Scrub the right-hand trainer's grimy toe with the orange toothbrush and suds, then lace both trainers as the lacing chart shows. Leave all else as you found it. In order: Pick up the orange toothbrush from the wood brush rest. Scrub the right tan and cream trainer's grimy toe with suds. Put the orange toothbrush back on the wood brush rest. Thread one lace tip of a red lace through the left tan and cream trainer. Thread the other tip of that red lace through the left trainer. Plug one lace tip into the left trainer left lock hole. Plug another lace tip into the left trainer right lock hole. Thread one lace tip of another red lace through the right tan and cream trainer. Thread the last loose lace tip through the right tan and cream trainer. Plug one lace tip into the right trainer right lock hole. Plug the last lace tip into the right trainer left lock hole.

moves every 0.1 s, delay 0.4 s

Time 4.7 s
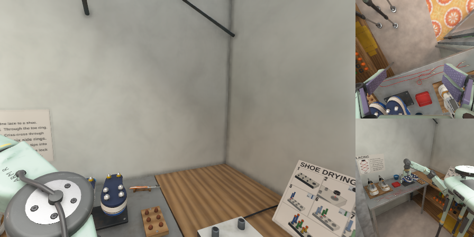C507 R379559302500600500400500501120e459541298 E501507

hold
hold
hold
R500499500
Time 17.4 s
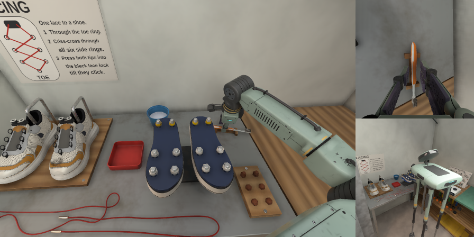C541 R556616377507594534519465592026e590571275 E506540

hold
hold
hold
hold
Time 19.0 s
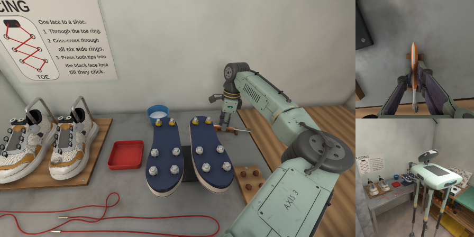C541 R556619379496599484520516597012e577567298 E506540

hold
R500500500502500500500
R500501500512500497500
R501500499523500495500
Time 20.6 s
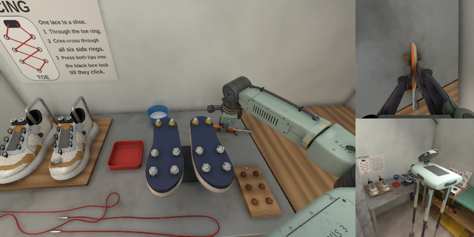C541 R556619378507595530519469593011e588562277 E506540

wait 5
R501500499494500502500
R501499499488500503500
R500499500484500503500
R499499500483500503500e484494529
R499499500482500504500
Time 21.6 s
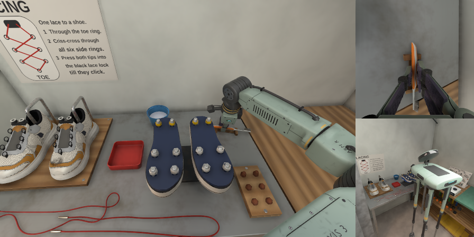C541 R556619378507595530519469593011e588562277 E506540

R499499500482500503500
R500501500482500503500
R500501500483500503500
R500501500484500503500
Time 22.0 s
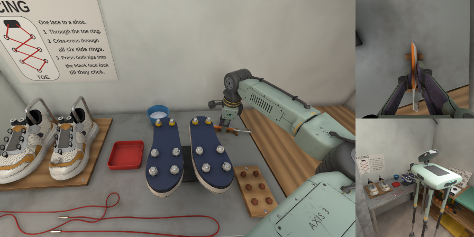C541 R557619378502600509520491597011e583561286 E506540

R500502500486500502529
R500501500492500501500
hold
R500500500
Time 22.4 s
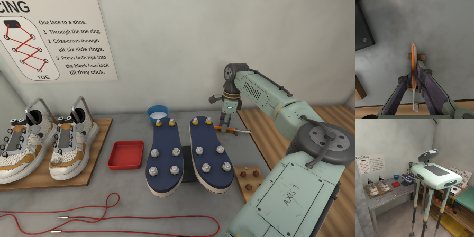C541 R556619378496598483520518596011e575562299 E506540

R500500500500500500500
hold
R500499501
R501490504504500499500
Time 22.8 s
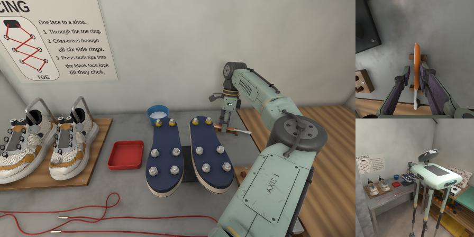C541 R556619378493595470520531593022e569564306 E506540

R502480506509500498500e507483489
R504476502519500496500
R505478497525500495500
R504487495518500497500
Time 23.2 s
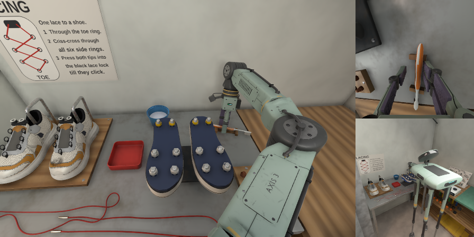C541 R556619378493595470520531593040e569564307 E506540

R501495498507500499500
R499500501501500500500
hold
R500502500500500500492
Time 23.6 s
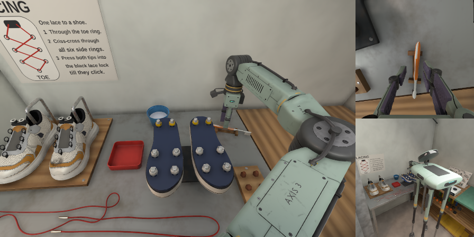C541 R558611379499600494520506598040e577557295 E506540

R501510501500504500500
R501518502500507500500
R501519501
R500516500e501505501
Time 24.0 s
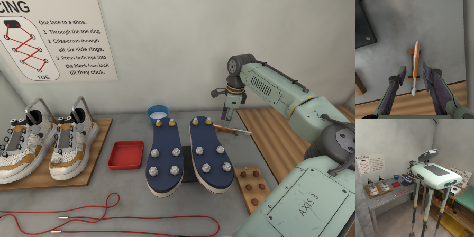C541 R558609378500600500520500598040e580556291 E506540

R500514500e501504500
R500513500500501500468e501505500
R500509500
hold
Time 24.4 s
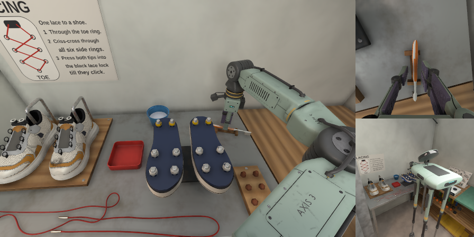C541 R558615379500600500526500596032e580559291 E506540

hold
hold
hold
hold
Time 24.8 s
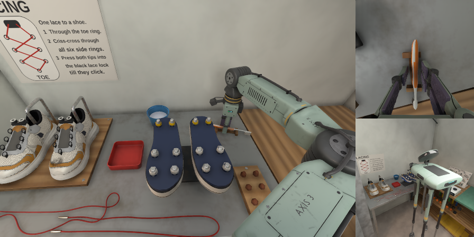C541 R558620379500600500527500596028e580560291 E506540

hold
hold
hold
R500486500500499500500
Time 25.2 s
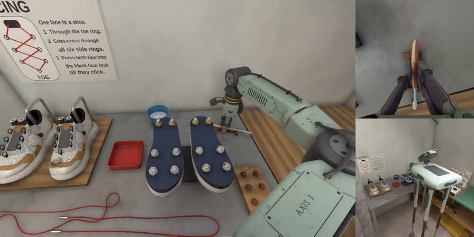C541 R558620379500600500527500596013e580560291 E506540

R500472500
R498461501500496499500e494480501
R496457502500493498500e491477503
R494454502500491498500e490477504
R494454502500490498500e489478504
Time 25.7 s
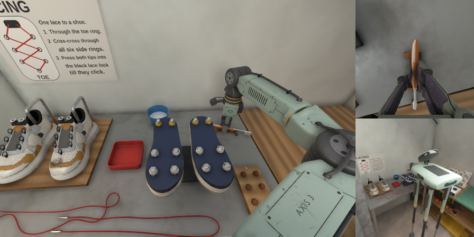C541 R558620379500600500527500596012e580560291 E506540

R494452502501490498500e488477504
R494454502501490497500e487479505
R493454502500489497500e485479506
R492455502500487497500e484480507
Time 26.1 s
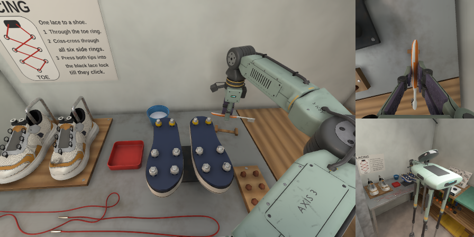C541 R557601379502600501518499598012e577551292 E506540

R487458501500480495500e483479506
R480465498499472492500e484481505
R474479496498464490500e488486503
R470493494497459489500e493492502
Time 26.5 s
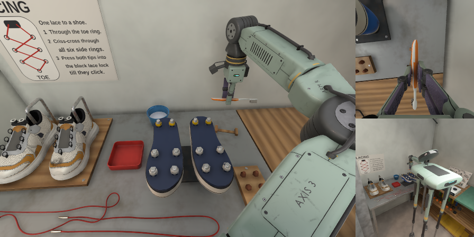C541 R554580380505600502502498600012e572541294 E506540

R469503493495458488500e495496502
R469506493494459488500e494497504
R470507494492460487500e492498507
R470508495491459486500e489498510
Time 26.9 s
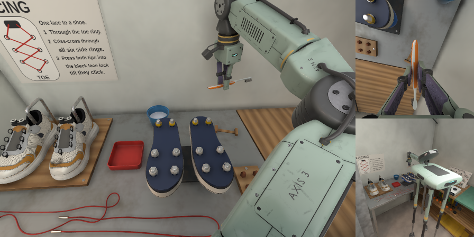C541 R546566380514599505463501593012e565534296 E506540

R471508498489460486500e486498512
R472507501488460486500e483498514
R473507506486460486500e480498516
R474507509485461485500e477499518
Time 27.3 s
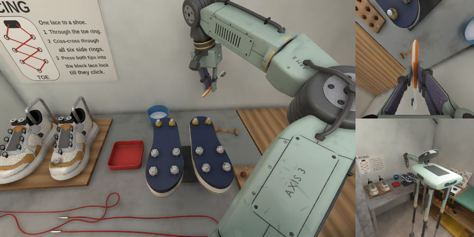C541 R535567377526596509422516560012e563532297 E506540

R476506513484463484500e474500519
R477505517483463484500e471500520
R477505520482463483500e470501520
R479506521482465483500e470502518
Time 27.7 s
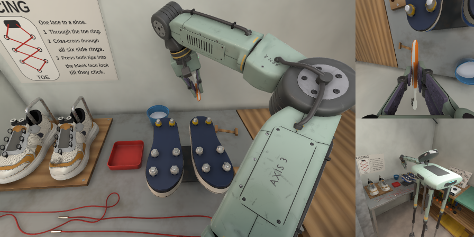C541 R522570377539591514408540502012e556531303 E506540

R478506522479465482500e467504518
R479506522478466482500e466505516
R479506522477467482500e466506515
R479505522477468482500e465507514
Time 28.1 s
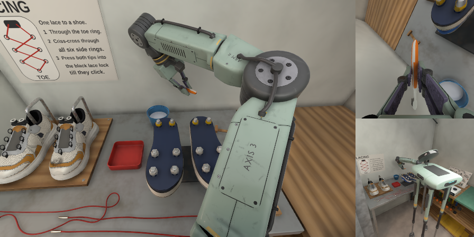C541 R512573383552584517434552445012e544532312 E506540

R478505523475469481500e463508513
R480506521476473482500e465509510
R487504513485483488500
R496501504496493496500
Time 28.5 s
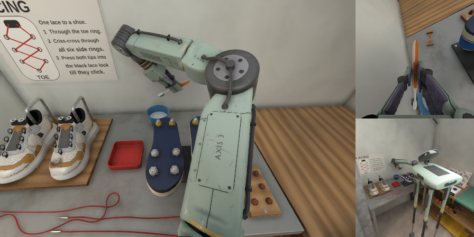C541 R503575392563575521485538409012e529534319 E506540

hold
R501500500500500501500
hold
hold
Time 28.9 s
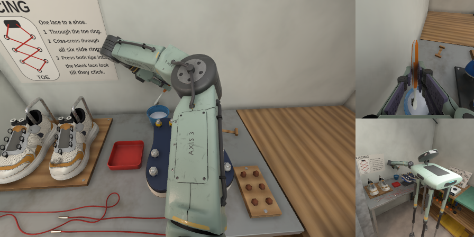C541 R494578402573564524531501405012e514537324 E506540

R500504491
R499510484
R498515487
R497519495
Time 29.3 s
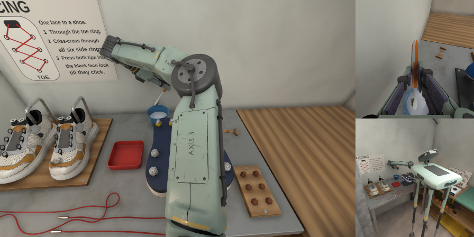C541 R494578402572564525533500406012e515537324 E506540

R497523498
R497523497
R497522497e499506503
R497522497
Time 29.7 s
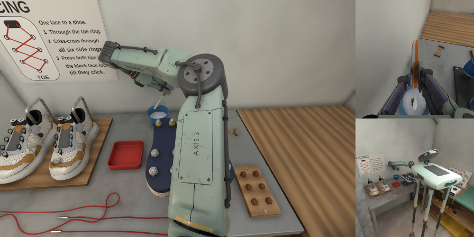C541 R493580398572564526533501406012e518537323 E506540

R496522497
R497521498
R497512500
R498505503
